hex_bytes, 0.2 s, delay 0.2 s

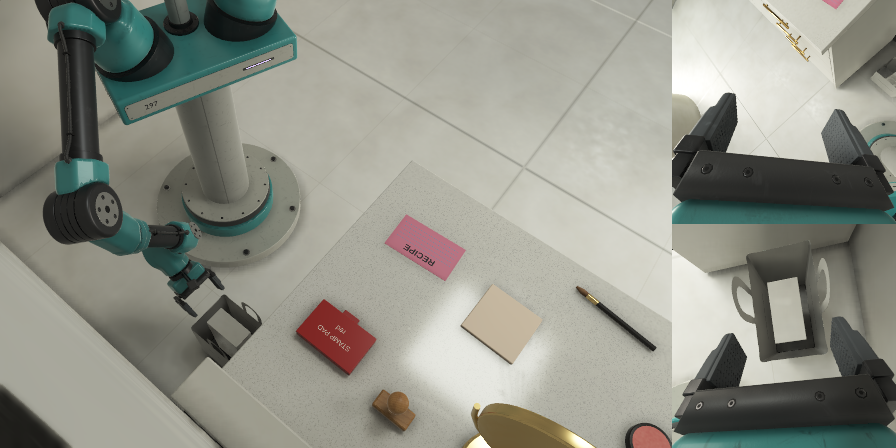R -319 1399 569, 53 73 -43, -63 -1 -78, 94. L 140 526 852, 41 70 -58, -87 50 -2, 94. Camera 1756, 3 86 50, 100 -3 0

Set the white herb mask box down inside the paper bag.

8168027D8800800800013800800800800800800000
